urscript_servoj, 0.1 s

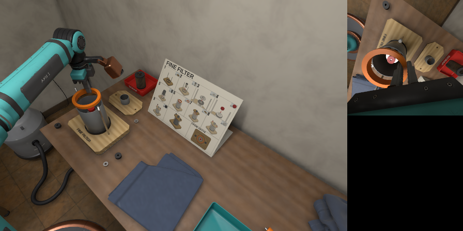R joints -20 4 86 0 90 78, 658 219 1049, 0 0 -100, 85 53 0, 12. Base. Camera 281 -432 1654, 56 33 -76, 52 -85 1
servoj([-0.3523, 0.0658, 1.5043, -0.0036, 1.5667, 1.3677])
rq_move(228)
set_base([0.000, 0.000, 0.0000])

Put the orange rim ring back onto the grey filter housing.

servoj([-0.3509, 0.0640, 1.5272, -0.0039, 1.5467, 1.3662])
rq_move(255)
set_base([0.000, 0.000, -0.0001])
